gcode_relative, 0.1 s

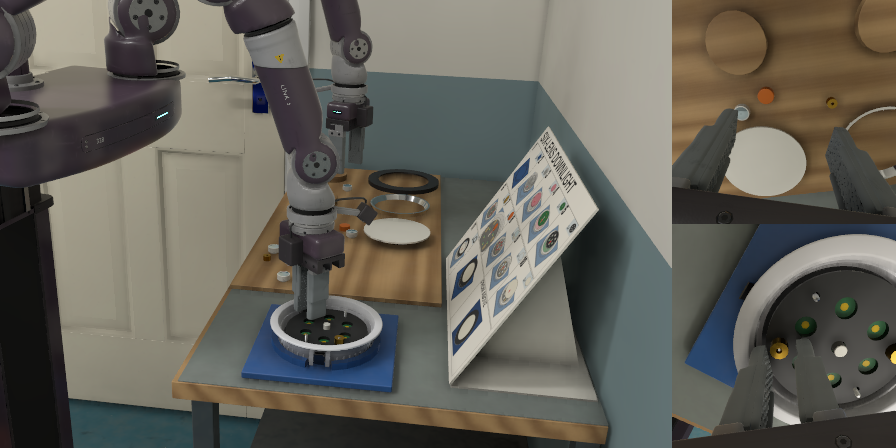R 428 -20 50, 1 0 -100, 81 -59 1, 22. L 360 418 140, 1 -1 -100, 18 98 -1, 72. Base. Camera 718 -951 553, -25 90 -36, 96 28 4

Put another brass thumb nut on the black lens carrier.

T1 G91 G1 X0.8 Y-0.5 Z0.3 A0.0 B0.0 C6.1 S27.1
